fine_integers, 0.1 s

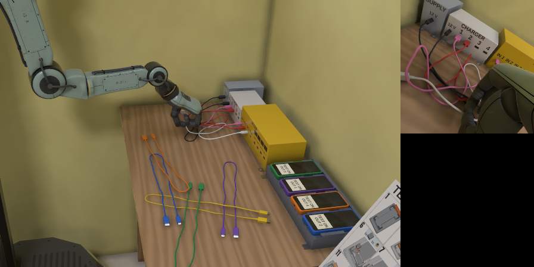R 599 113 17, -2 11 -99, 100 -7 -2, 0, tips 22 47 130, 25 63 132, 8 53 89, -14 49 79. Base. Camera 269 -1333 830, 22 84 -49, 97 -23 5
59863,11299,1749,-22357,-20772,-926,0,2191,4695,12984,2480,6340,13218,834,5251,8908,-1375,4875,7945,0,0,0

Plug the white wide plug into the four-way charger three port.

59618,10037,3187,-22353,-20772,-919,0,2447,6097,12131,2834,4932,12264,834,5251,8510,-1375,4875,7547,-3,0,-2
